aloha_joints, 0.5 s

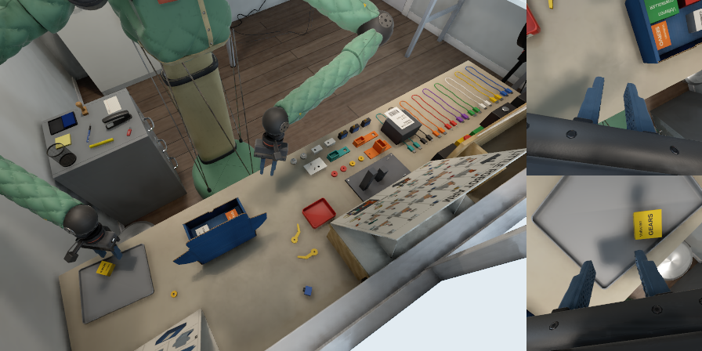R joints 30 80 -66 109 50 -55 80, 571 -604 114, 21 -15 -97, -61 -79 -1, 50. L joints 58 40 -89 118 50 -65 47, 611 11 196, 20 -31 -93, -59 -80 14, 26. Torso joints 941. Base. Camera 1050 -217 1033, -45 22 -87, 50 86 -4
[1.015, 0.696, -1.557, 2.067, 0.869, -1.128, 0.827, 0.24, 0.516, 1.395, -1.158, 1.896, 0.871, -0.962, 1.393, 0.46, 0.941, 0.000, 0.000, 0.000]

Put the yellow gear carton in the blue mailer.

[1.015, 0.697, -1.557, 2.068, 0.869, -1.128, 0.827, 0.24, 0.525, 1.420, -1.216, 1.793, 0.905, -0.875, 1.426, 0.46, 0.941, 0.000, 0.000, 0.000]
